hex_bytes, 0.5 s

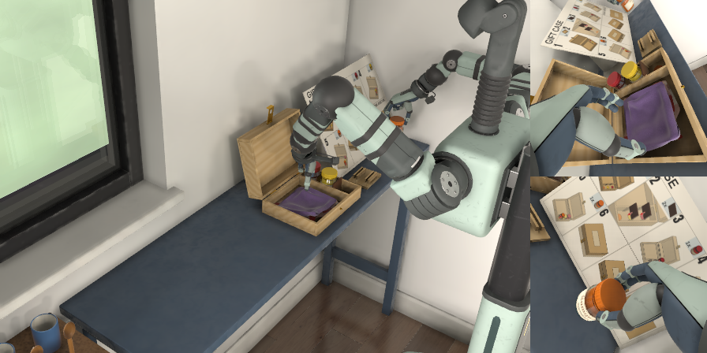R 465 998 1942, -3 100 -1, -95 -2 31, 40, tips 13 13 105, 20 66 105, 5 64 105, -9 36 47. L 144 983 1539, 0 100 -1, -15 -1 -99, 60, tips 13 -2 105, 20 -75 105, 6 -75 105, -9 -34 55. Base. Camera 1119, 1 54 84, 100 -2 0

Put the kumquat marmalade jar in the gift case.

CE99696D88237FB574B328028147FA8008008007FA7F27FA8008008008008008008008008003F1800800800800800800800800800800800800800800800
